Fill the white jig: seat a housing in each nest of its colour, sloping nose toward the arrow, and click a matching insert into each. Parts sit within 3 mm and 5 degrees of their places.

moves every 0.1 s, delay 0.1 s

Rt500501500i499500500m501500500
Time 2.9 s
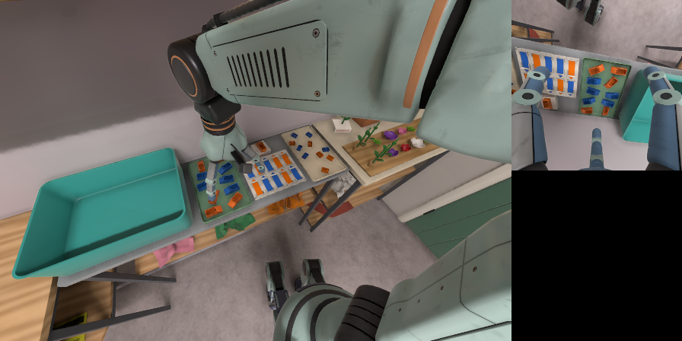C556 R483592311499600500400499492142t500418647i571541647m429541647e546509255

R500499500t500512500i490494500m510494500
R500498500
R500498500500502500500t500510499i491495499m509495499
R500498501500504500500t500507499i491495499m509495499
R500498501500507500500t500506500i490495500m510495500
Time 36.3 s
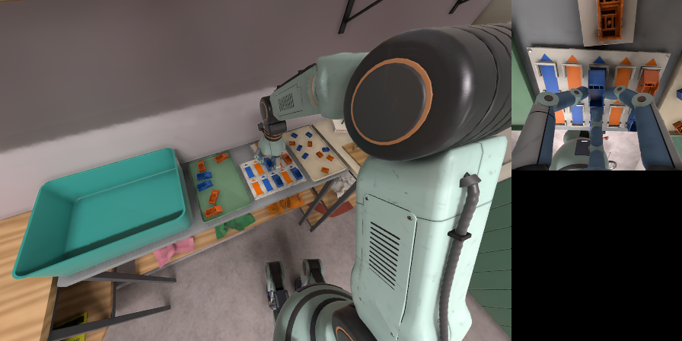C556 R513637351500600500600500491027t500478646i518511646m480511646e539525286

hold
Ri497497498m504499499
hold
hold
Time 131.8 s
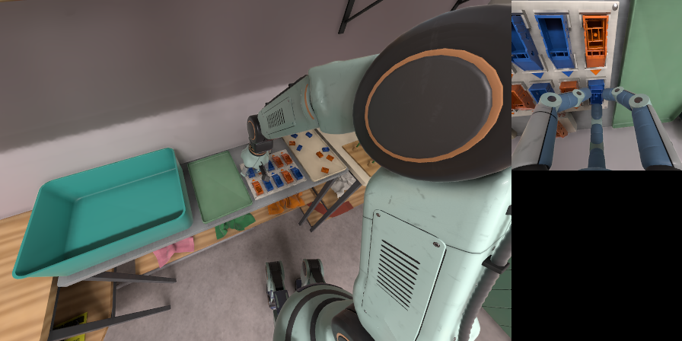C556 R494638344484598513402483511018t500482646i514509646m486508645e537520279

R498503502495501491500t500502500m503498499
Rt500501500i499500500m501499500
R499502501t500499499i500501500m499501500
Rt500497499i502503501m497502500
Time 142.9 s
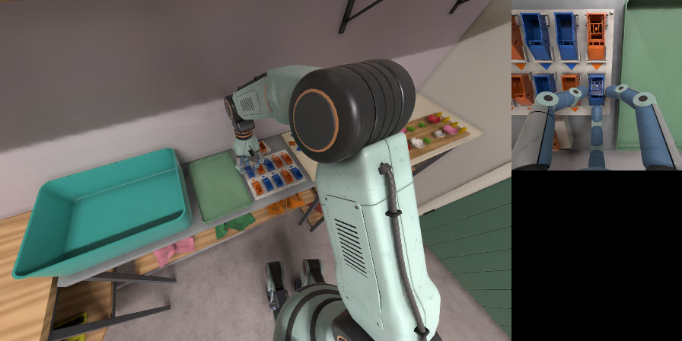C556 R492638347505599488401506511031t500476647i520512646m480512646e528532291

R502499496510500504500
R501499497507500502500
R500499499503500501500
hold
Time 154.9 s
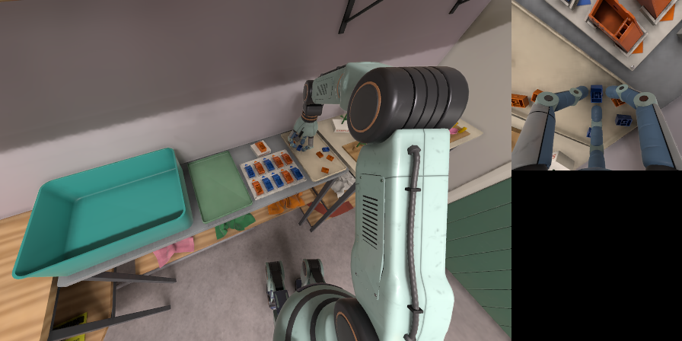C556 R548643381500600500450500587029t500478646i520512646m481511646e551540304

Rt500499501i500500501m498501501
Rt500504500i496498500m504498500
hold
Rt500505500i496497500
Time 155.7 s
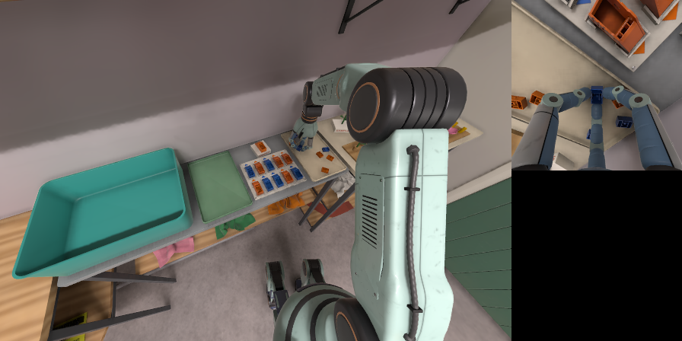C556 R548643381500600500450500587019t500482646i516509646m485509646e551540304

hold
Rt500505498m505497498
hold
hold
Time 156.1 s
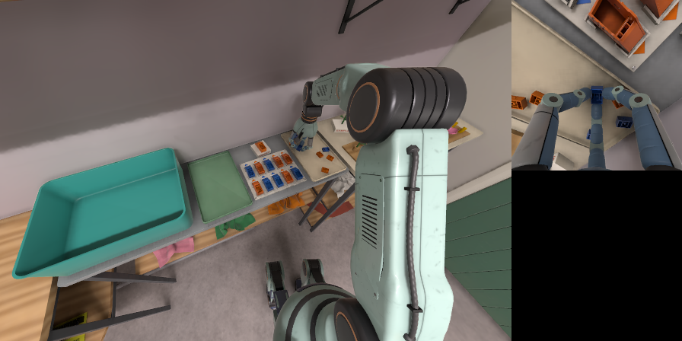C556 R548643381500600500450500587019t500482646i516509646m485509646e551540304

R500495500
R499490499
R496485495501498501500
R492482489501494501500
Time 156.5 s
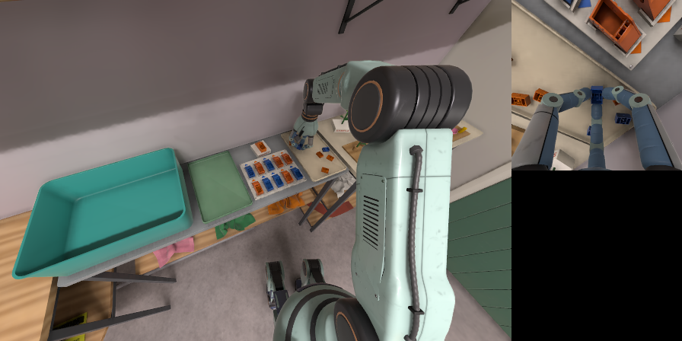C556 R548641380500600500450500587019t500482646i516509646m485509646e551539303

R485483480501488502500
R479488470501483503500
R474492463502480503500
R471495460503478503500
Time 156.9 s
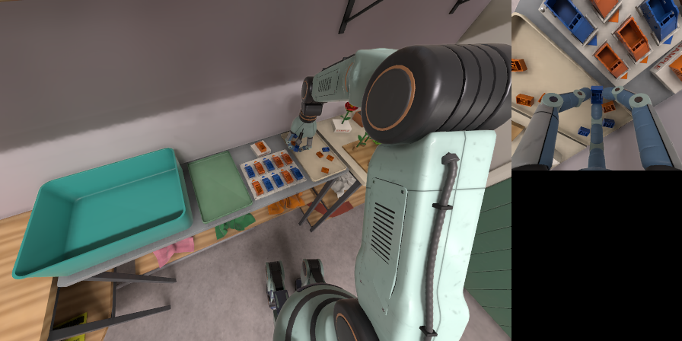C556 R541634370496600503434496575019t500482646i516509646m485509646e550530295

R471498459503478504500
R471499459503478504500
R470500459503477503500
R471500460504477503500
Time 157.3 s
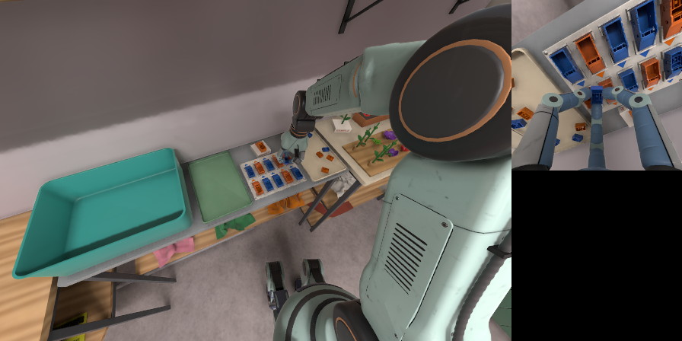C556 R528633352490599506414488549019t500482646i516509646m485509646e548520282

R471501460504478503500
R474501462504480502500
R478502469503483502500
R482503476503487502500
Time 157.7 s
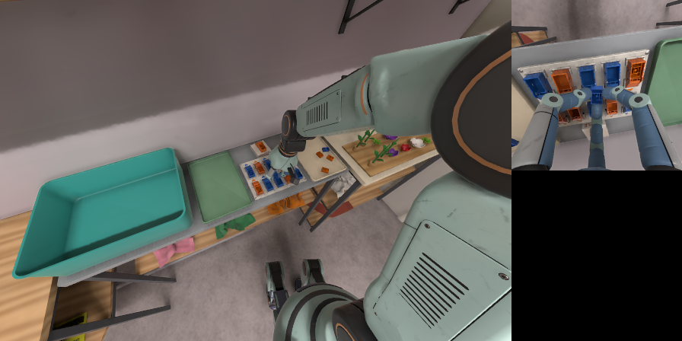C556 R515634334484598509403483516019t500482646i516509646m485509646e547513269

R489504485502492501500
R494504491501495501500
hold
R499501499
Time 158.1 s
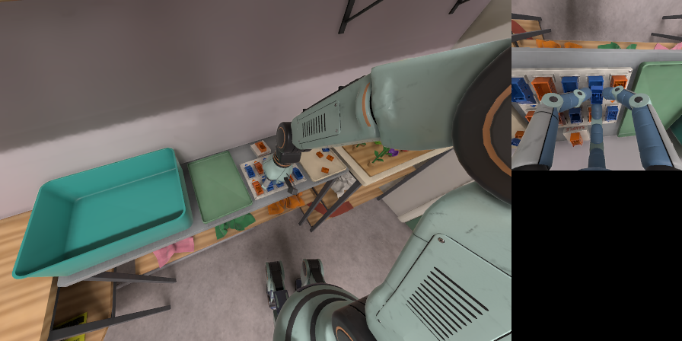C556 R512636329482598510402481507019t500482646i516509646m485509646e547513267

hold
R500500500
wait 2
R500502500500500499500
R500505500
R500505500
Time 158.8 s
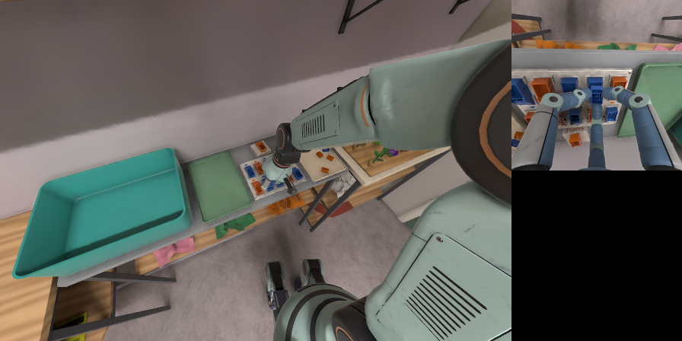C556 R512637329483598510402482507019t500482646i516509646m485509646e546513267

R500504500
R502502500
R502501499500500499500
R500501500496500495500
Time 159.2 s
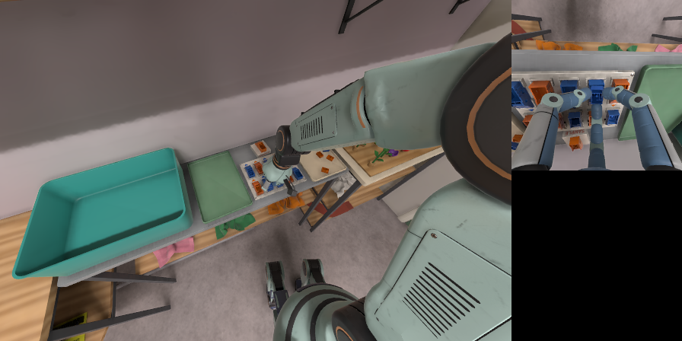C556 R513638329483598510402482507019t500482646i516509646m485509646e546513268

R497502502492501490500
R496503503491501489500
R497503502491500490500t500504499i496497499m503498499
R499501501494500493500t500501500i499499500m501499500
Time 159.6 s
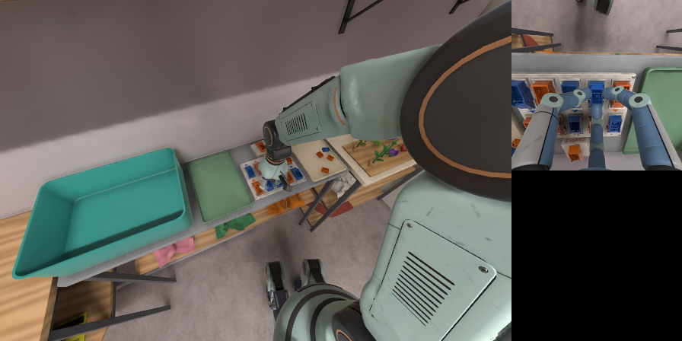C556 R512639329496600499400496509019t500482646i516509646m485509646e543516273

Rt500499500i501501500m499501500
Rt500497500i503502500m497502500
Rt500495500i505503500m496503500
Rt500496500i504502500
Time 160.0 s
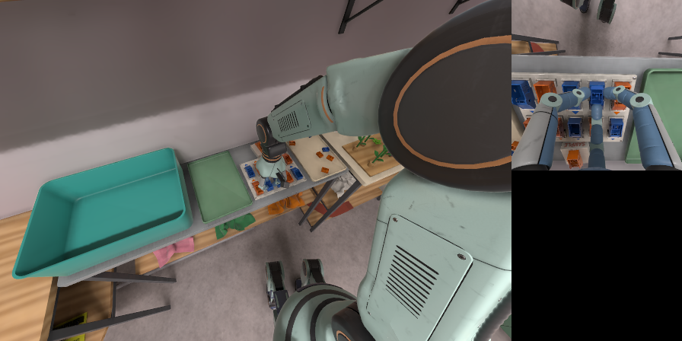C556 R512639329500600496400501509025t500479647i518511647m482510646e541518275

hold
Rt500499500m498501500
hold
R500499500
R500498500
R500498500
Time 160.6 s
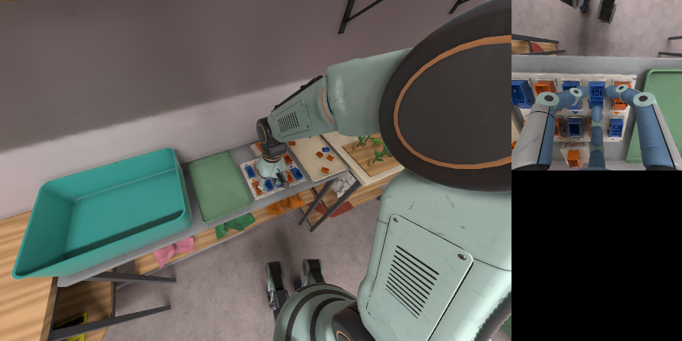C556 R512639329500600496400501509031t500477647i521512647m480512647e541517275

hold
hold
R501500498508502503500
R502500494515503505500
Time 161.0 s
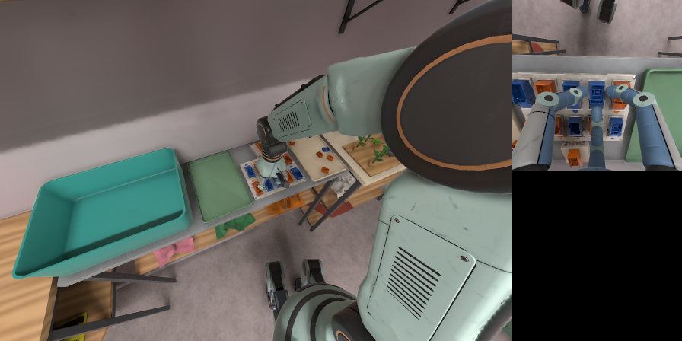C556 R512638329500600496400501509031t500477647i521512647m479512647e541517275

R505500486511502504500
R507502483
R505505489
R502507495
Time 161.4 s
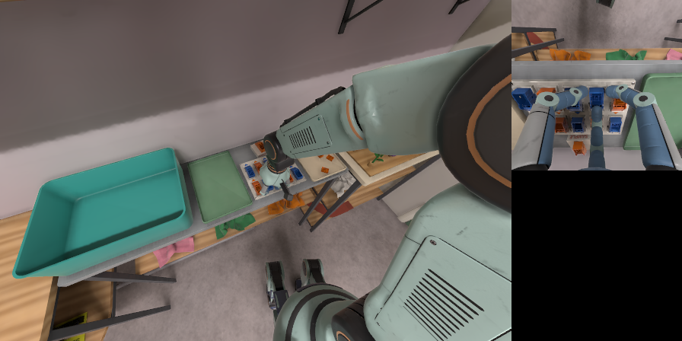C556 R514639325495599510401494512032t500477647i521512647m479512647e545513267

R500510498
R500512499
R501515499
R501517498
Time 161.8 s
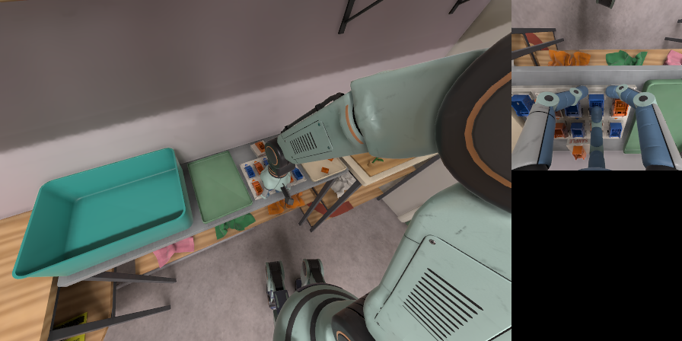C556 R514641324495599511401493512031t500477647i521512647m480511645e544513268

R501516497m498501505
hold
Rm497502508
hold
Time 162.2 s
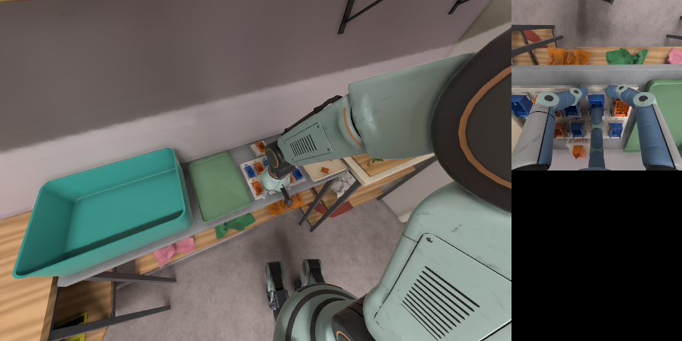C556 R514642325494599513401492511030t500477647i521512647m481511641e544514268

Rm496502509
R502509497m495503509
R502502497
R501497498m494503508
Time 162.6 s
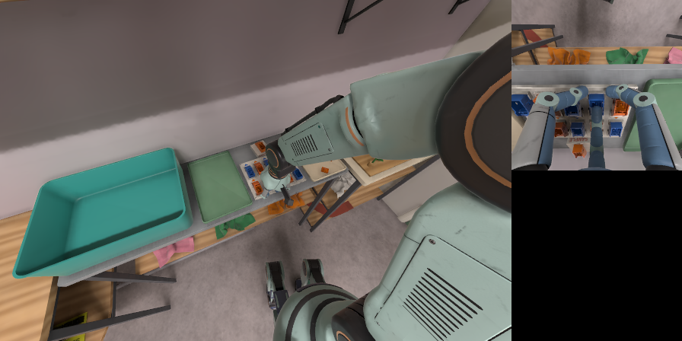C556 R514641325494599513401492511030t500477647i521512647m481511646e545513267

R500493499m494503505
R502492503
R507492506m501499497
R515494512499499499500m503498495
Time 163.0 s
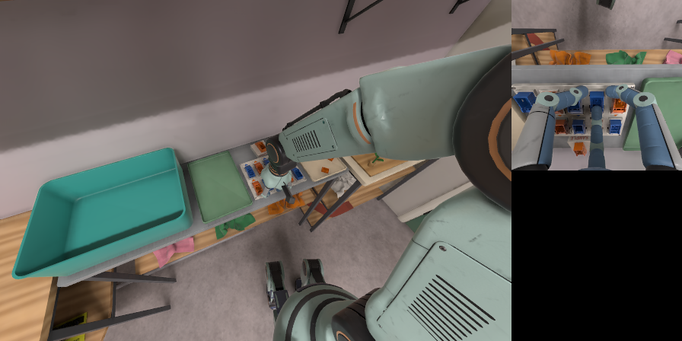C556 R515638324495599510401494512035t500477647i521512647m475514652e545512266

R523496520499499499500i499499500m504498496
R531498527498499499500m502499498
R537499532498499499500m501499499
R539500533498499499500
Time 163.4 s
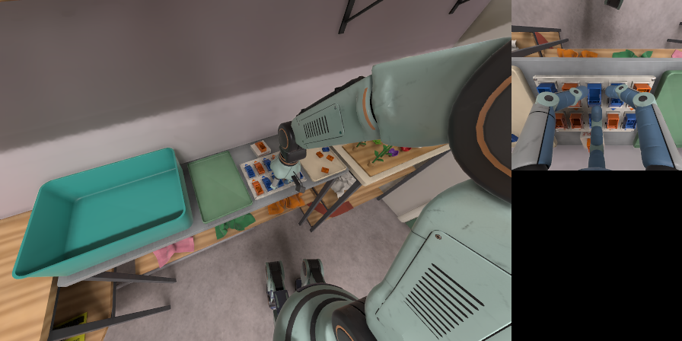C556 R524636332496600508401495510031t500477647i520512647m479512648e547513268

R539500533498498499500
R540500533498498498500
R539501533
R539501533499499499500
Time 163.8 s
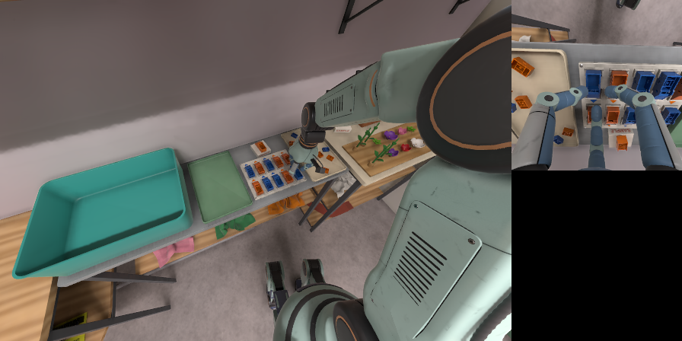C556 R543636349497600504400497508030t500477647i520511647m480511647e551519280

R539501533498499499500
R539501533498499498500
R536502531499499498500
R530503526499499499500
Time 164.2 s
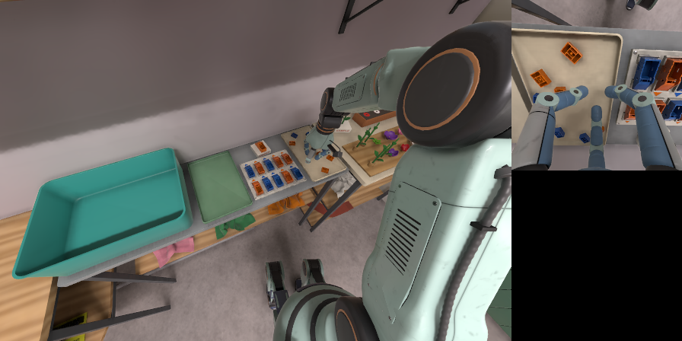C556 R559636363498600501400498506030t500477647i520511647m480511647e556527291

R524503520
R515504512500499499500
R508504506
R503502503
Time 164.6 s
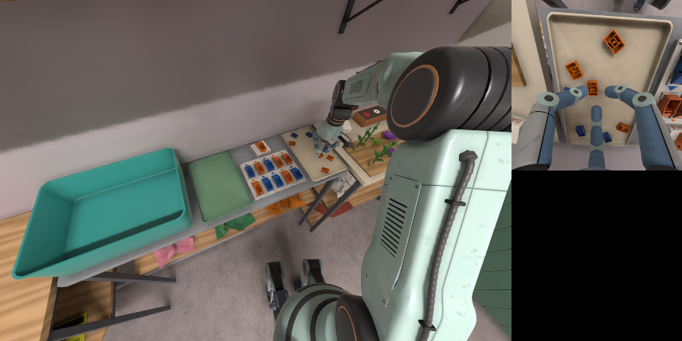C556 R568638370499600500400499505030t500477647i520511647m480511647e559531296

hold
hold
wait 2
R500505500t500499500i501501500m499501500
R501509500499499500500
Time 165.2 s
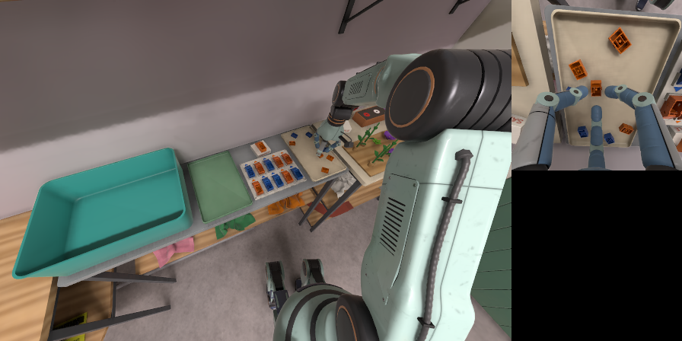C556 R568638371499600501400499505030t500477647i520511647m480511647e559532297

R501510500
R500509500t500502499i499499499m502499499
R500507499t500506498i494496498m506496498
R500505499t500501500i500499500m501500500
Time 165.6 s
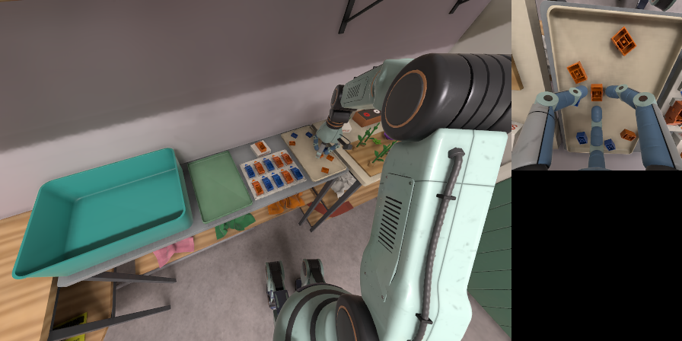C556 R569643371499600500400499504030t500477646i520511646m480511646e560534299

R500503500t500503499i497498499m503498499
Rt500499501i502501501m498501501
Ri501501501m499501501
hold
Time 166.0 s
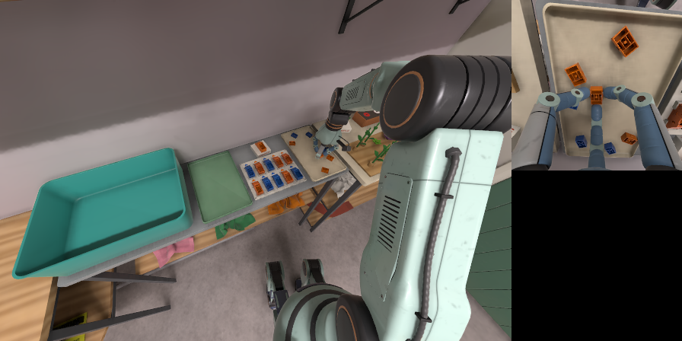C556 R569644371499600500400499504026t500479646i518510646m482510646e560534299

Rt500505500i496498500m504498500
Ri496498500
Rt500505500i496498500m505497500
Rt500501499i499499499m501499499
Rt500504498i494497497m505497497
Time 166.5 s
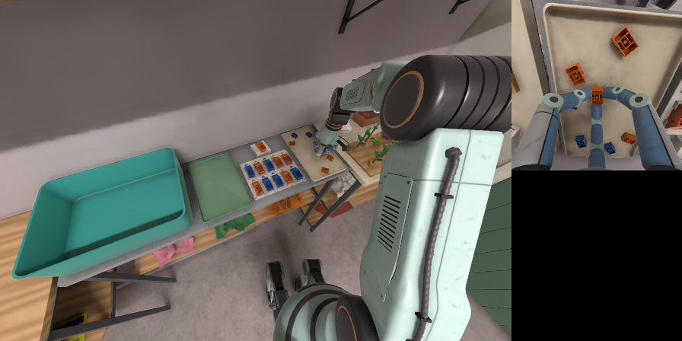C556 R569643371499600500400499504021t500482647i517510647m484509647e560534299

Rm506497497
Rt500505498
Ri495497498
hold
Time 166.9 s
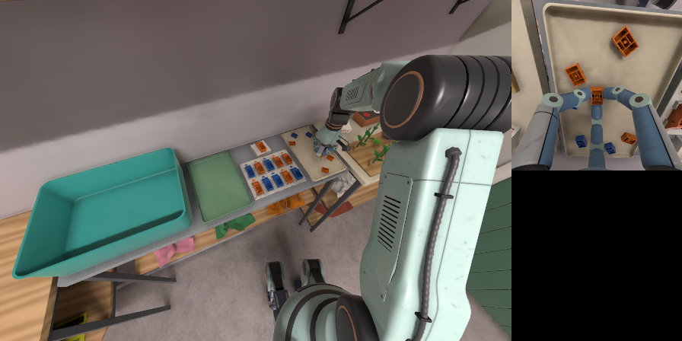C556 R569644371499600500400499504020t500483646i516509646m484509646e560534299

Ri495496498
hold
R500499500
R500494500
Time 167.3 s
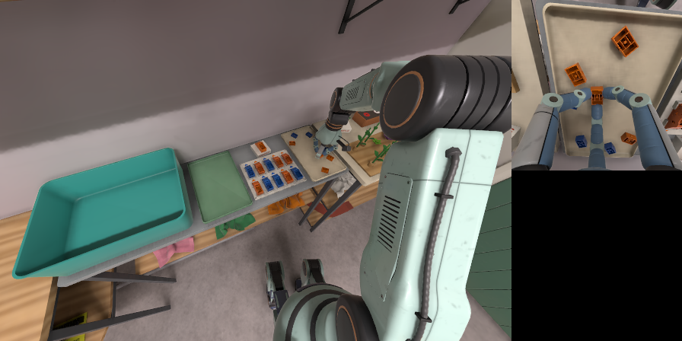C556 R569644371499600500400499504020t500483646i516509646m485509646e560534299

R499488499
R493483494501500501500
R486480488502500502500
R475483478502501503500
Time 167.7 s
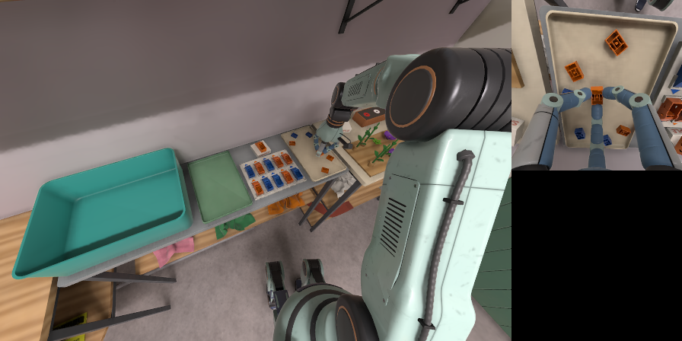C556 R567638369498600501400498504020t500483646i516509647m485509646e559532296

R466489470503502504500
R460494464504502505500
R458497463504502506500
R458499463503502506500
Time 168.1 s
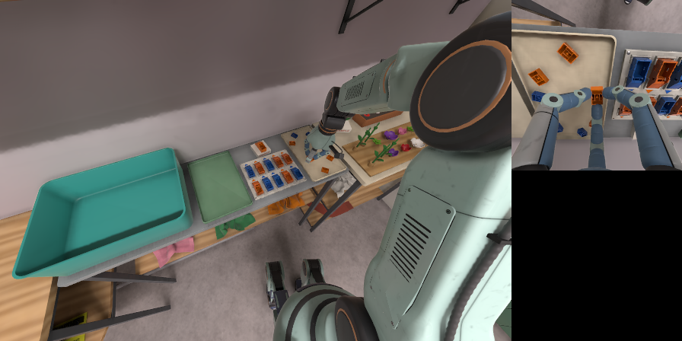C556 R552634356492600506401492506020t500483646i516509647m485509646e555521284

R459501464503502506500
R465502469503502506500
R473503475502501505500
R482504483501500503500
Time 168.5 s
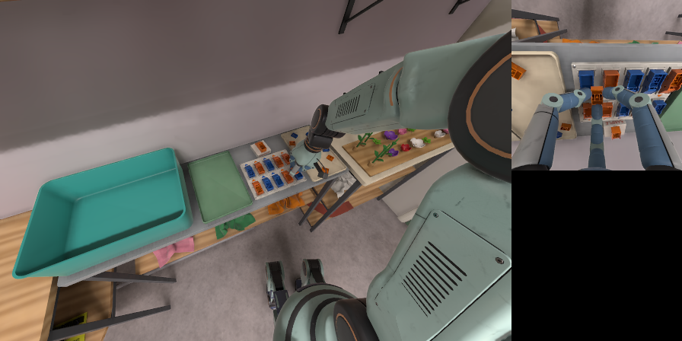C556 R534634340484598512402483508020t500483646i516509647m485509646e551514270

R490505491501500502500
R495503497
Ri494497497m504496498
hold
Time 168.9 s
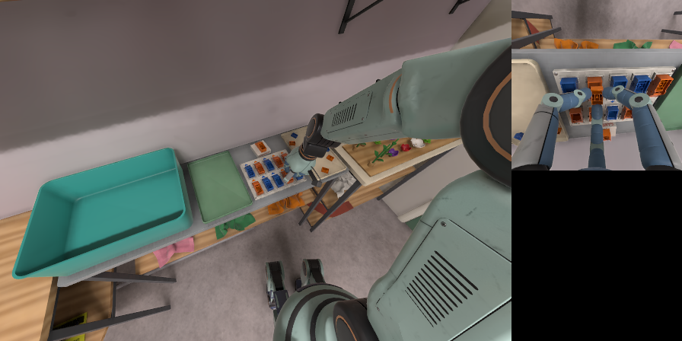C556 R532636338482598513402481508020t500483646i516509647m485509646e551513269

hold
hold
R501503501499501500500
R501506501498502500500
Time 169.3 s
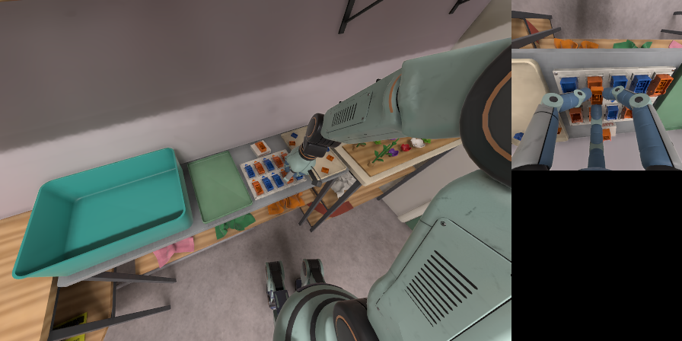C556 R532636338482598513402481509020t500483646i516509646m484508646e551513269

R500505501
R500503500
R502502499
R503502499499500499500
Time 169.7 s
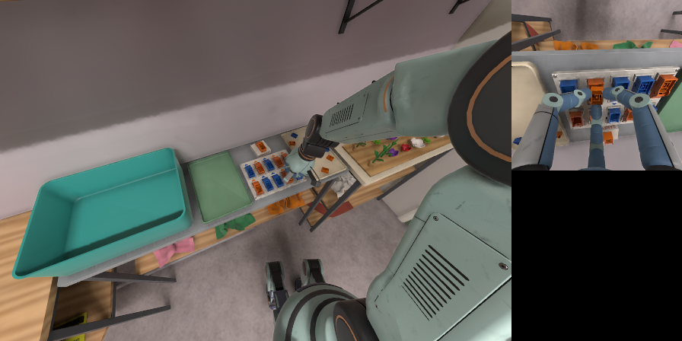C556 R532638338482598512402481510020t500483646i516509646m484508646e551514271

R500502500495500495500i495496498m505498498
R497502502492501491500
R496502503491501489500
R497502502491501489500t500503499i496497498m504498498
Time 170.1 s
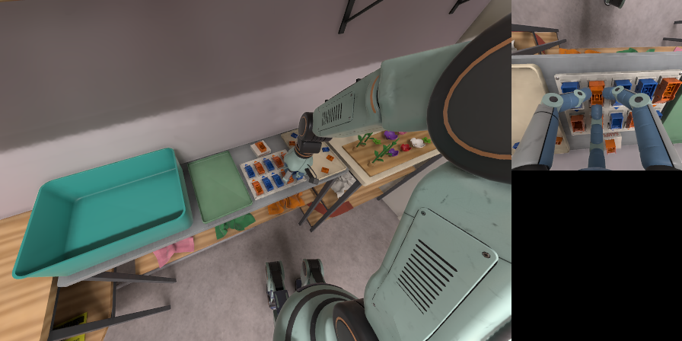C556 R532638338491600504401491512020t500483646i516509646m484509646e549516274

R499502502495500493500t500501500i499499500m501499500
Rt500499500i501501500m499500500
R500501500500500500500t500497500i503502500m497502500
Rt500495500i504503500m496502500
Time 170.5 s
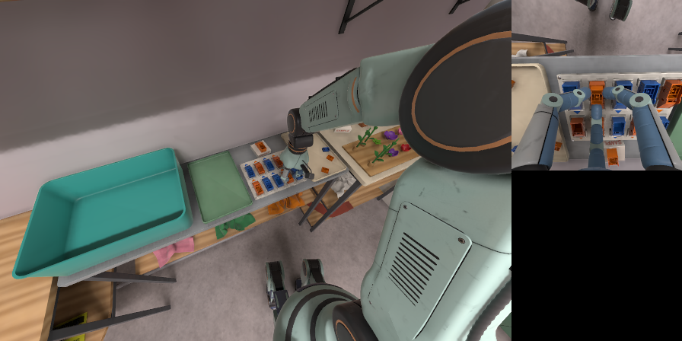C556 R532639338500600497401500513022t500481647i516509646m483509647e547518278

R500501500m496502500
hold
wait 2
R500499500
R500497500
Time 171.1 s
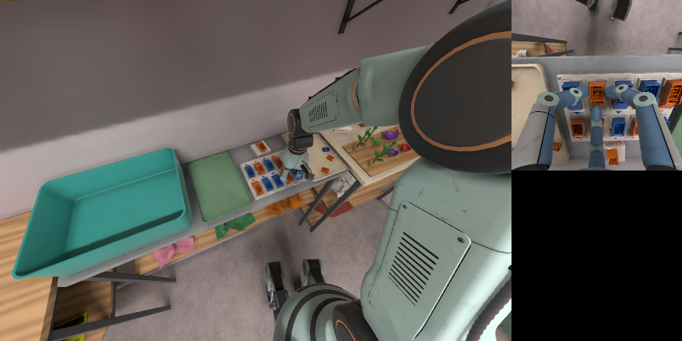C556 R532639338500600497401500513031t500477647i520512646m479512647e547518278

Rt500499500
hold
R500500500
hold
R500500499501500500500
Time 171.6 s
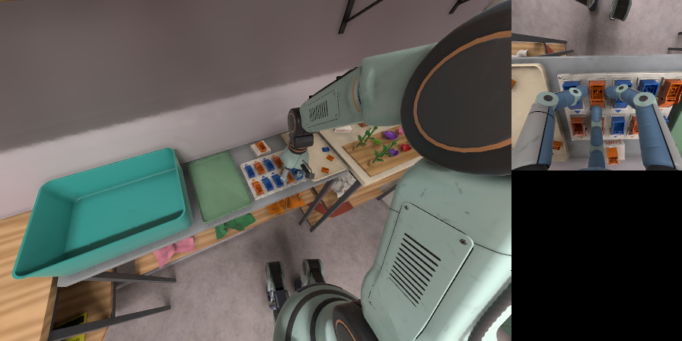C556 R532638338500600497401500513032t500476647i520512646m479512647e547518277

R501500498507499502500
R502499495512499505500
R505500487509499504500
R506502482
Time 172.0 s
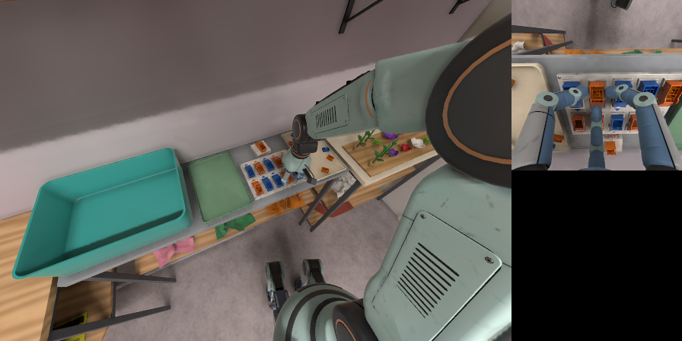C556 R532638337495600508401494512032t500476647i520512646m479512647e548515273

R504505487
R502507495
R501510499
R500512499
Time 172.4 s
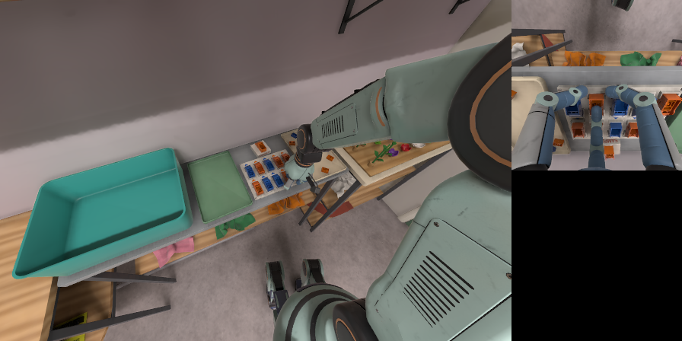C556 R534640333495599510401494511031t500476647i520512646m480511645e549514270

R500515498m499501501
R501517498
R501517497m498502504
Rm497502507
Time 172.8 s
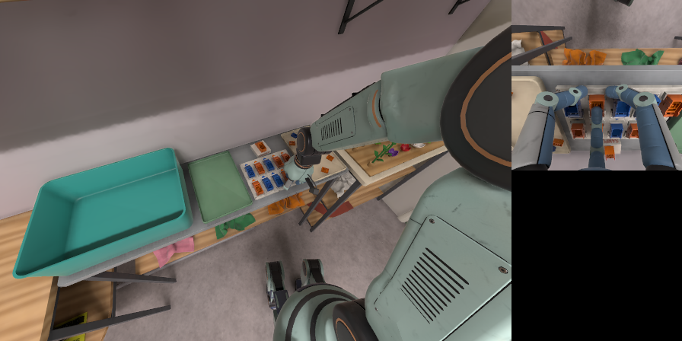C556 R534642334494599513401493511030t500476647i520512646m481511641e549514271

Rm496502508
R501514496m495503509
R501513496m495503509
R501508496m494503510
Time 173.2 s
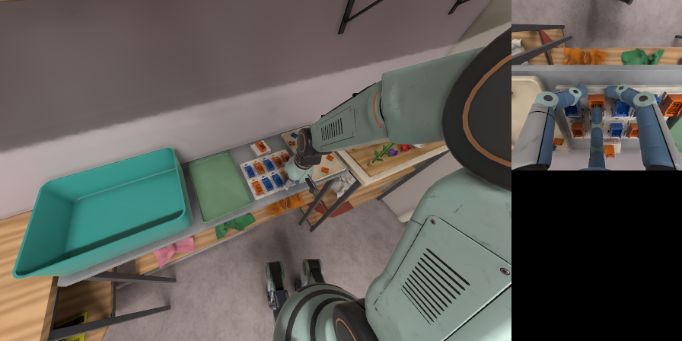C556 R534642334494599513401492511030t500476647i520512646m481511642e549514271

R501502497m493504509
R501497498m493504508
R501493500
R503491503m494504503
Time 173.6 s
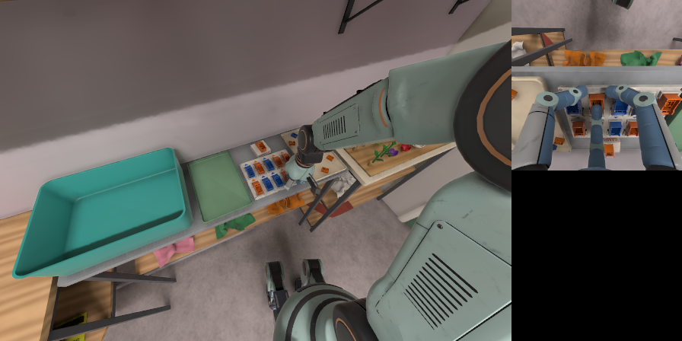C556 R534639332495599510401493511034t500476647i520512646m476514652e549513268

R508492506499498499500m501500497
R518494513499494499500m504498495
R528497521498492498500
R537498528498490498500m502499497
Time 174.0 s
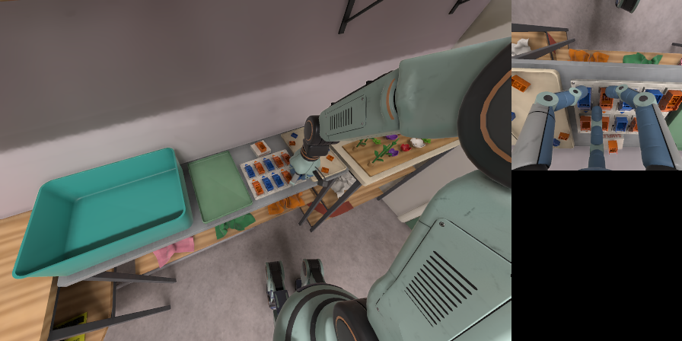C556 R541636338495600508400495504033t500476647i520512646m478513648e551514271

R542499532498487498500m501499499
R544500533497487498500
R546501533497487497500
R545502533498487497500
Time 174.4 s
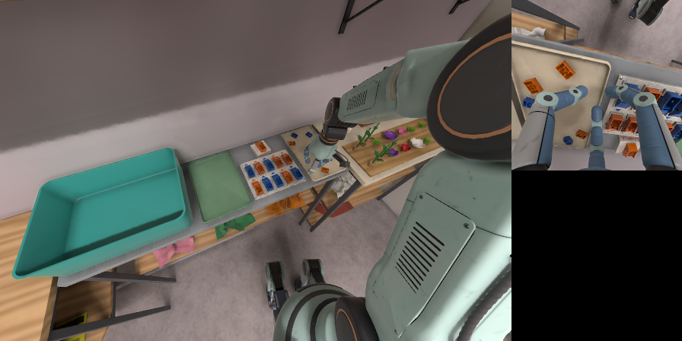C556 R560636352497600503401497485032t500476647i520512646m479512647e556520282

R543502532498487498500
R537502527499489498500
R530503521499492498500
R519504514499494499500
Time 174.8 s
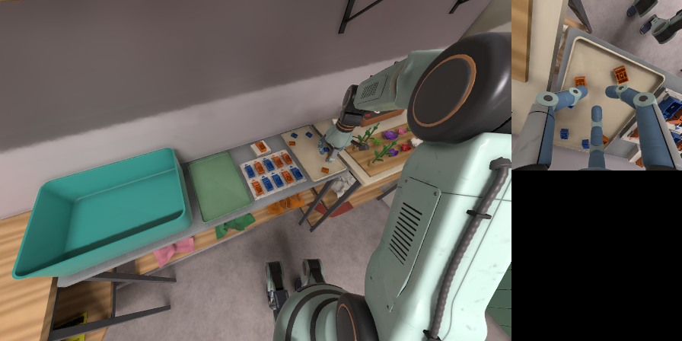C556 R574637363499600501405499470032t500476647i520512646m479512647e560527290

R510505508
R504503503
R501501501
hold
